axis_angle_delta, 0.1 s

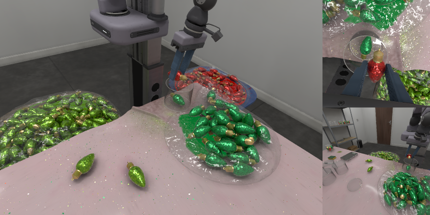R 14 376 151, 15 -13 -98, 99 8 14, 41. Camera 485 831 535, -51 -57 -65, -78 62 6

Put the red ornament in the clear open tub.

position: -0.6 -0.1 0.0; rotation: 0.71 0.68 -0.19 0.5; gripper: 3.9
